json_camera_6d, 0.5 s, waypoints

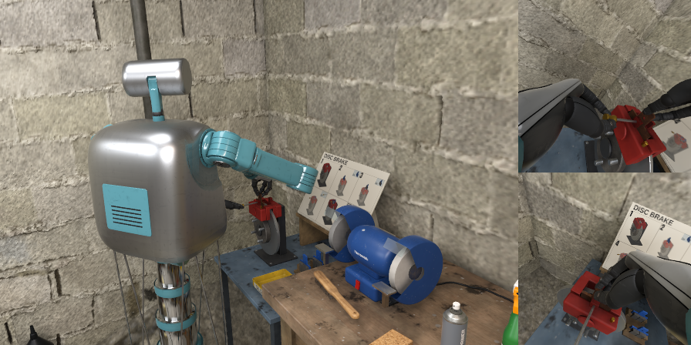R 3 86 1804, -12 80 59, 89 -17 42, 1, tips 15 38 124, 21 53 125, 4 54 125. L -81 140 1778, 88 13 46, 44 15 -88, 1, tips 16 -35 124, 16 -57 125, 7 -45 63. Base. Camera 909, -5 -96 -29
{"right": {"position": [0.003, 0.086, 1.804], "rotation": [-0.434, -0.574, 0.694, 0.893, -0.173, 0.416], "gripper": 0.001, "thumb": [0.015, 0.038, 0.124], "index": [0.021, 0.053, 0.125], "middle": [0.004, 0.054, 0.125]}, "left": {"position": [-0.081, 0.140, 1.778], "rotation": [0.189, -0.979, -0.073, 0.443, 0.151, -0.884], "gripper": 0.001, "thumb": [0.016, -0.035, 0.124], "index": [0.016, -0.057, 0.125], "middle": [0.007, -0.045, 0.063]}, "base": [0.000, 0.000, 0.000]}

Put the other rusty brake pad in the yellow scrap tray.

{"right": {"position": [0.034, 0.049, 1.734], "rotation": [-0.429, -0.577, 0.695, 0.893, -0.157, 0.421], "gripper": 0.000, "thumb": [0.016, 0.050, 0.119], "index": [0.020, 0.044, 0.122], "middle": [0.004, 0.049, 0.123]}, "left": {"position": [-0.081, 0.140, 1.777], "rotation": [0.189, -0.979, -0.074, 0.442, 0.152, -0.884], "gripper": 0.000, "thumb": [0.017, -0.050, 0.119], "index": [0.019, -0.043, 0.119], "middle": [0.007, -0.045, 0.063]}, "base": [0.000, 0.000, 0.000]}
